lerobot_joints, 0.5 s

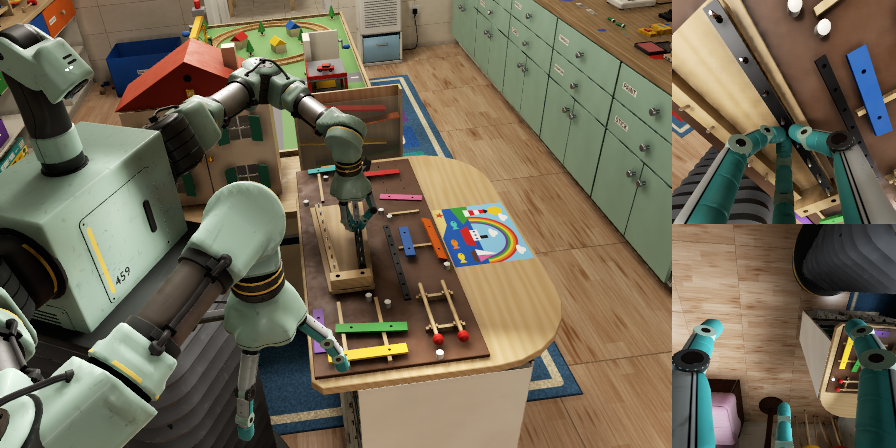R joints 103 36 -77 111 -121 132 120, 427 -148 298, 0 0 -100, 0 100 0, 142, tips 0 -82 147, 71 41 147, -71 41 147. L joints 113 95 -127 123 -128 93 26, 298 474 61, 2 -1 -100, 91 40 2, 2, tips 0 15 146, 6 -3 146, -4 -3 146. Torso joints 339. Base. Camera 701 -541 863, -33 74 -59, 93 35 -7
{"right_j1.pos": 103.2, "right_j2.pos": 35.6, "right_j3.pos": -77.2, "right_j4.pos": 111.0, "right_j5.pos": -120.8, "right_j6.pos": 132.4, "right_j7.pos": 120.4, "right_grip.pos": 100, "right_thumb_x.pos": 0.0, "right_thumb_y.pos": -81.8, "right_thumb_z.pos": 146.7, "right_index_x.pos": 70.7, "right_index_y.pos": 40.8, "right_index_z.pos": 146.7, "right_middle_x.pos": -70.7, "right_middle_y.pos": 40.8, "right_middle_z.pos": 146.7, "left_j1.pos": 112.7, "left_j2.pos": 95.2, "left_j3.pos": -127.3, "left_j4.pos": 123.2, "left_j5.pos": -128.0, "left_j6.pos": 92.5, "left_j7.pos": 25.8, "left_grip.pos": 1, "left_thumb_x.pos": 0.0, "left_thumb_y.pos": 14.9, "left_thumb_z.pos": 146.0, "left_index_x.pos": 6.0, "left_index_y.pos": -2.7, "left_index_z.pos": 145.6, "left_middle_x.pos": -4.4, "left_middle_y.pos": -2.7, "left_middle_z.pos": 145.9, "t1.pos": 339.1, "forward.pos": 0.0, "left.pos": 0.0, "turn_left.pos": 0.0}

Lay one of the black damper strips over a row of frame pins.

{"right_j1.pos": 103.2, "right_j2.pos": 35.5, "right_j3.pos": -77.2, "right_j4.pos": 110.9, "right_j5.pos": -120.8, "right_j6.pos": 132.4, "right_j7.pos": 120.3, "right_grip.pos": 100, "right_thumb_x.pos": 0.0, "right_thumb_y.pos": -81.8, "right_thumb_z.pos": 146.7, "right_index_x.pos": 70.7, "right_index_y.pos": 40.8, "right_index_z.pos": 146.8, "right_middle_x.pos": -70.7, "right_middle_y.pos": 40.8, "right_middle_z.pos": 146.8, "left_j1.pos": 112.0, "left_j2.pos": 95.0, "left_j3.pos": -128.0, "left_j4.pos": 122.8, "left_j5.pos": -127.8, "left_j6.pos": 90.8, "left_j7.pos": 26.6, "left_grip.pos": 7, "left_thumb_x.pos": 0.0, "left_thumb_y.pos": -2.0, "left_thumb_z.pos": 136.1, "left_index_x.pos": -14.9, "left_index_y.pos": 8.4, "left_index_z.pos": 129.6, "left_middle_x.pos": 16.7, "left_middle_y.pos": 9.2, "left_middle_z.pos": 129.9, "t1.pos": 339.1, "forward.pos": 0.0, "left.pos": 0.0, "turn_left.pos": 0.0}
